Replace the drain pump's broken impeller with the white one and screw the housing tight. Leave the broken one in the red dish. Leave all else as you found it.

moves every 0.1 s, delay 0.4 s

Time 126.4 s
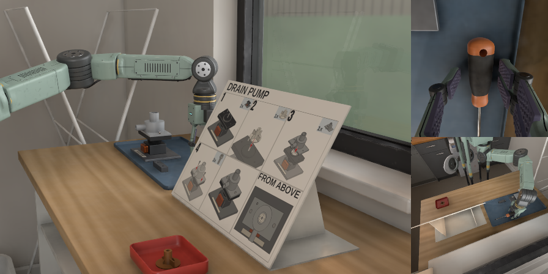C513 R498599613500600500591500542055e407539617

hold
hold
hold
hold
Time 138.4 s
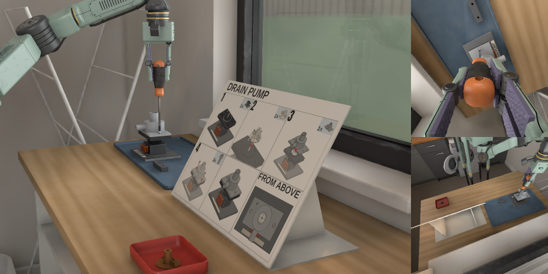C513 R465543621500600500400500492031e382516619

R500500501500440499500e500503502
R499499501500441500500
R499500500499441500500e500501501
R499500500500440499500
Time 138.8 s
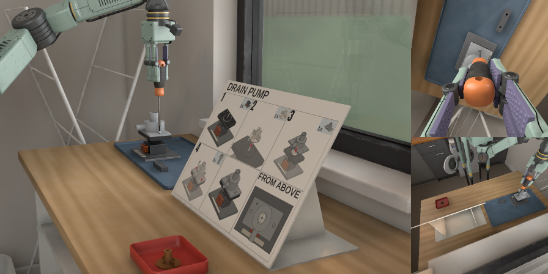C513 R465543622500600501434500425031e380512617

R499500500500440499500e499502502
R499499500500440500500
R500500500499439500500e501504502
R499500499499440500500e500501501
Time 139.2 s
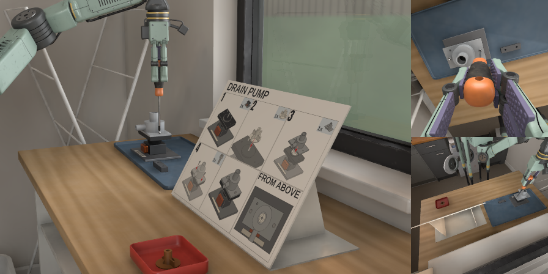C513 R465543622500600500516500401031e380512617

R499500499500439499500e500504502
R499500499500439500500
R500500499500445500500e501503501
R500502500500468500500
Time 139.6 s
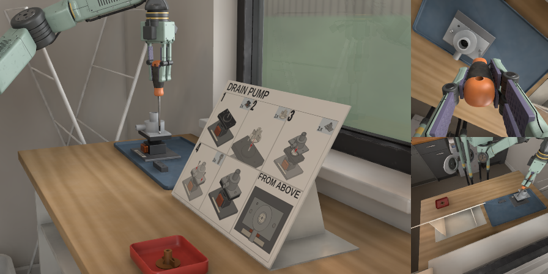C513 R465543622500600500591500458031e379511617

R500506500500499500500
R500505501500528500500e502513507
R501502501500549500500e505515507
R501502501500558501500e504509504
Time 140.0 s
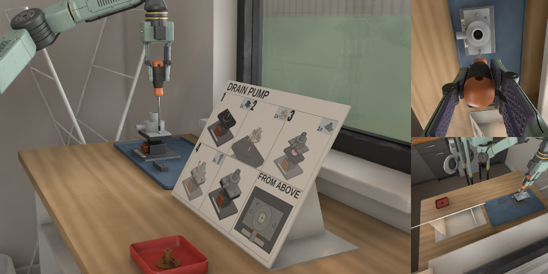C513 R465543622500600501593499538031e379512617

R501502501500560501500
R500502501500561500500
R501502501500561500500
R501502501500561501500
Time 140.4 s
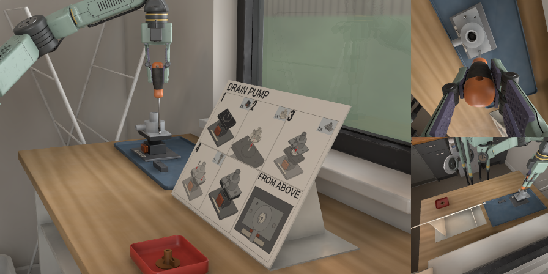C513 R465544622500600500600500492031e380516620

R501502500500561501500e503505501
R500502500500560500500e499502501
R500502500500562500500
R501502500500561501500e500501500
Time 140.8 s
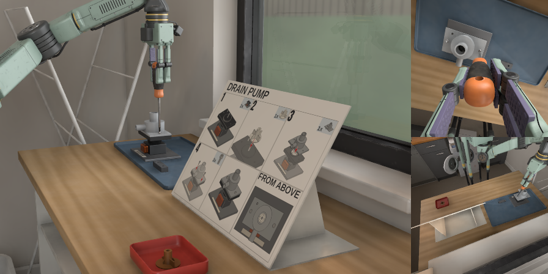C513 R465544622501600500566500425031e382520621

R501502500500562501500e500498499
R500502500500561501500
R500502500500561500500e499500500
R500502500500560500500
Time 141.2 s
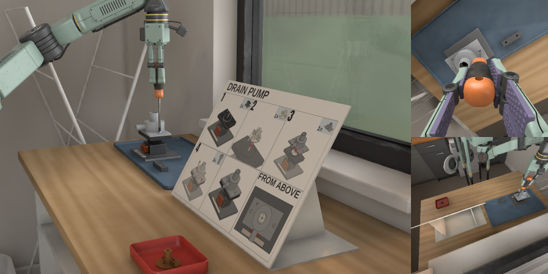C513 R465544622501600500474501404031e383522622

R500502500500561500500e501505502
R501502499501562500500e499498500
R501502500501560500500
R500502500500561500500e498499500
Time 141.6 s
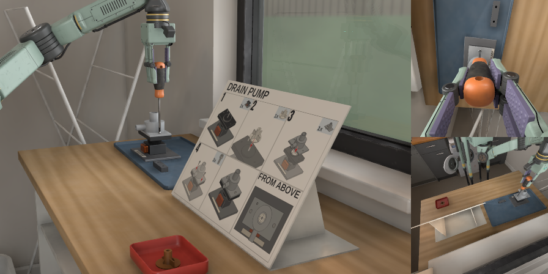C513 R465544622501600500409500458031e383522622

R500502500500562500500e497498500
R500502500500561500500
R500502500500557500500
R500502500500537500500
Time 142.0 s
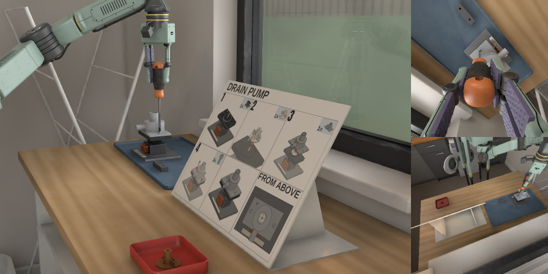C513 R465544621500600500406500533031e384522622

hold
hold
hold
R501499500500496500500
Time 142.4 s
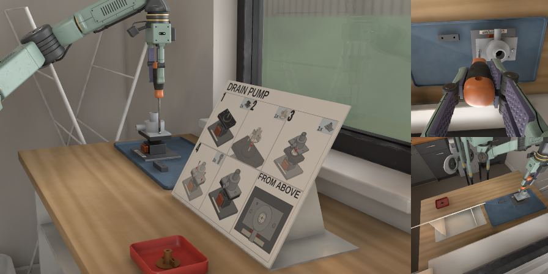C513 R465544621500600500470500596031e384523622

R501497500500488500500
R500496500500470499500
R500497500500451499500
R500499501500442499500
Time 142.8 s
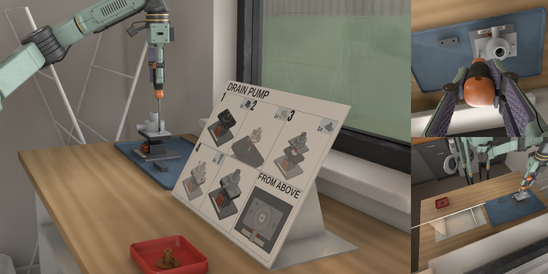C513 R465544621500600500475500597031e384523622

R501500501499440499500
R500500500499439499500e494485494
R500499500500441500500
R500499500500440500500
